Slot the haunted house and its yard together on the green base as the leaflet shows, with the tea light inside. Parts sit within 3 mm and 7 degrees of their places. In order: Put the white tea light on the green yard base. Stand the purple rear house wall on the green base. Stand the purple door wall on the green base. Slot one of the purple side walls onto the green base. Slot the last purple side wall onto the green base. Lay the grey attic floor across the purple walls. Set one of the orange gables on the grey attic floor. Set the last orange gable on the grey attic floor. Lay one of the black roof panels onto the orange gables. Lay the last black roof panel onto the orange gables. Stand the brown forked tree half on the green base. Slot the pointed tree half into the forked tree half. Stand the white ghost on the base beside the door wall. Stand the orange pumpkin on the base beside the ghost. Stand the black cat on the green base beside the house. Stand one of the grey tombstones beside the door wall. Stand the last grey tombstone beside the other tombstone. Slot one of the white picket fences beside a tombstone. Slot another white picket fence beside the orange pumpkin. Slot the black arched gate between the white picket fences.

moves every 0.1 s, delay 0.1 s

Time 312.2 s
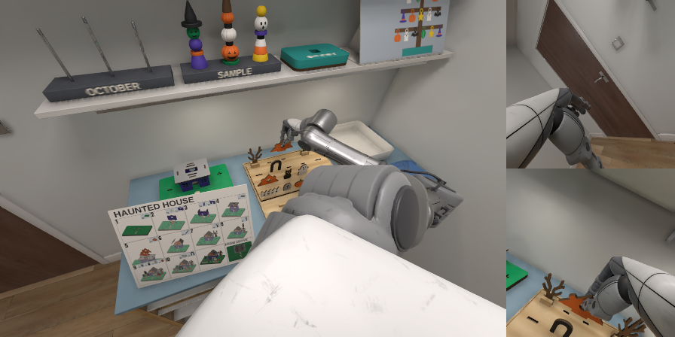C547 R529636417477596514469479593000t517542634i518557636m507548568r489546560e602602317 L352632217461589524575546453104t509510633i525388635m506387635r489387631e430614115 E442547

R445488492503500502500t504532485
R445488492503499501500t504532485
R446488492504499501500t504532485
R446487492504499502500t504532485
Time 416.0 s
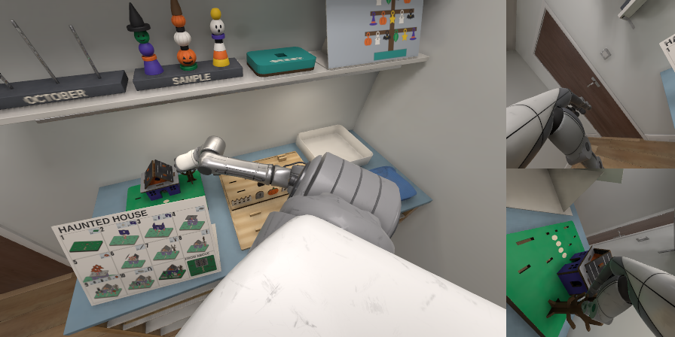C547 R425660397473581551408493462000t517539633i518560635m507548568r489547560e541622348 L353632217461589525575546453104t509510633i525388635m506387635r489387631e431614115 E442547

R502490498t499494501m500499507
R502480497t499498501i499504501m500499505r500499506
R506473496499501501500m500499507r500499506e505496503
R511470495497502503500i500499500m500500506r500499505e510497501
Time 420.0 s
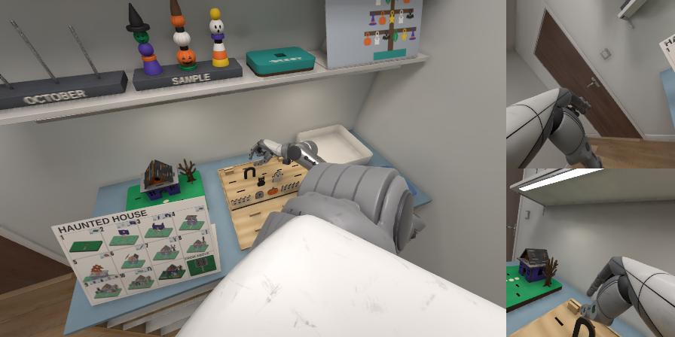C547 R500649401442581500443458570008t516533634i517568635m507547580r489544571e591618310 L352632217461589525575546453104t509510633i525388635m506387635r489387631e430614115 E442547

R518501501492505502500
R519501502492505502500
R519501502492505502500e504498495
R519501501492505502500
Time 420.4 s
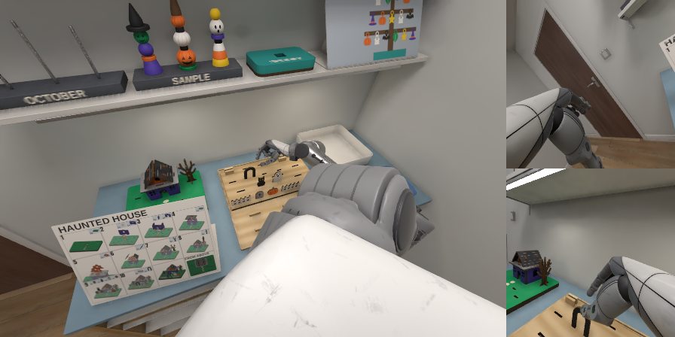C547 R508650402439579495449466579008t516533634i517568635m507547580r489544571e594616309 L352632217461589525575546453104t509510633i525388635m506387635r489387631e430614115 E442547

R523502501490507501500
R530504502486509502500
R536508504484510502500
R538512504484510501500
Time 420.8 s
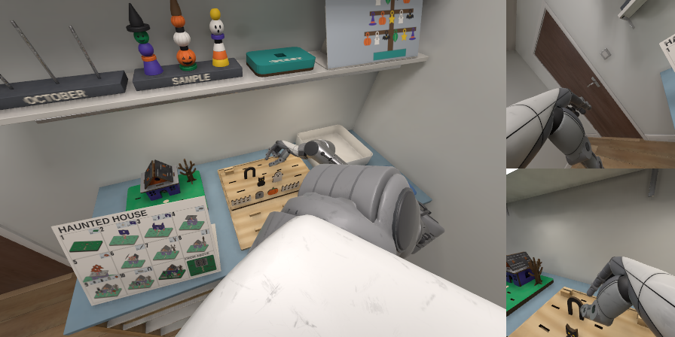C547 R519652403435576489460479589008t516533634i517568635m507547580r489544571e597614307 L352632217461589525575546453104t509510633i525388635m506387635r489387631e430614115 E442547

R533517503487509501500
R522523501490506501500
R512522500494503500500
R504513500
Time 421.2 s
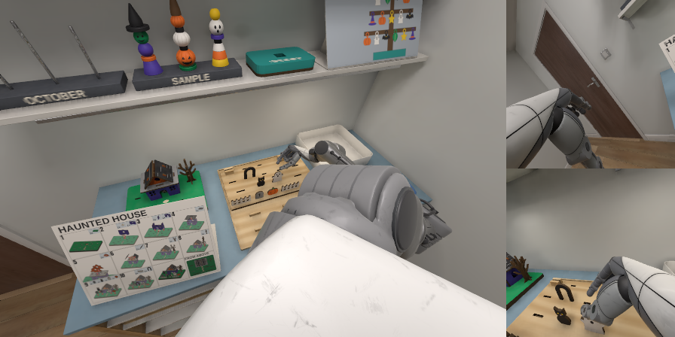C547 R530660404432572482470495595008t516533634i517568635m507547580r489544571e599612306 L352632217461589525575546453104t509510633i525388635m506387635r489387631e430614115 E442547

R501505500
R500501499
R500500499
hold
hold
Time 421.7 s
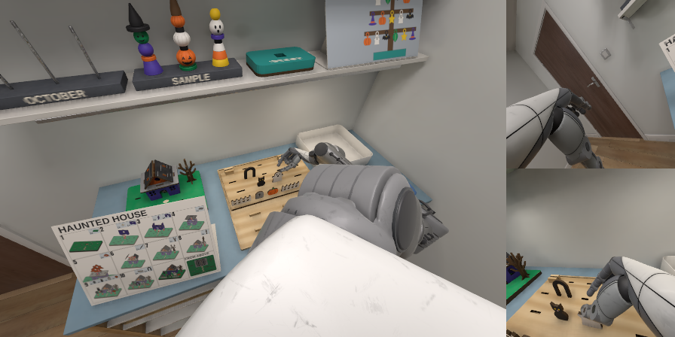C547 R531663404433572482471496596008t516533634i517568635m507547580r489544571e598613306 L352632217461589525575546453104t509510633i525388635m506387635r489387631e430614115 E442547

hold
hold
R500499499
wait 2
R500510499
R500521499
R500529500
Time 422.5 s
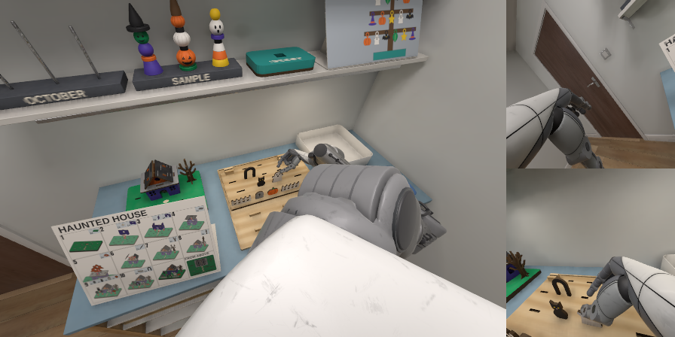C547 R531666404433572482471496595008t516533634i517568635m507547580r489544571e597614306 L352632217461589525575546453104t509510633i525388635m506387635r489387631e430614115 E442547

R501531500500501500500
R501527499
R501520499
R501510499
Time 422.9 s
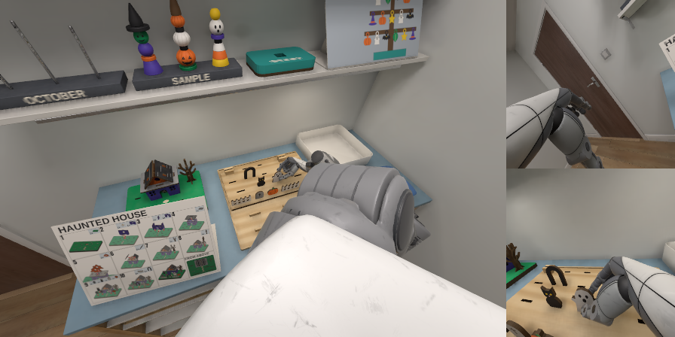C547 R531678404432571482471496596008t516533634i517568635m507547580r489544571e592619307 L352632217461589525575546453104t509510633i525388635m506387635r489387631e430614115 E442547

R501503499
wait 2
R500499499t500502500i500499500
Rt501505500i500496500
Rt501505500
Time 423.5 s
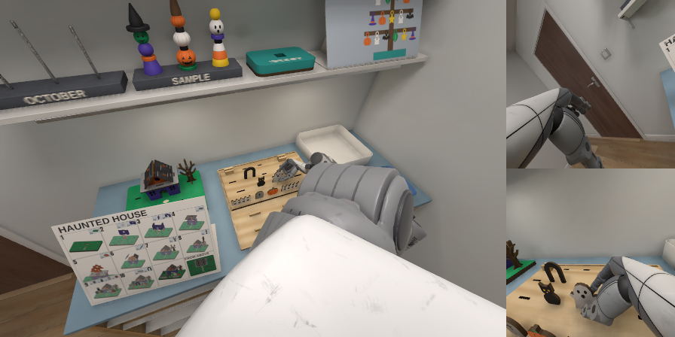C547 R531680404433572482471496596007t516534634i517567635m507547580r489544571e591620307 L352632217461589525575546453104t509510633i525388635m506387635r489387631e430614115 E442547

Rt501505500i501495500
Rt501505500i501495500
Rt501504500i501495500
Rt501505500i500495500
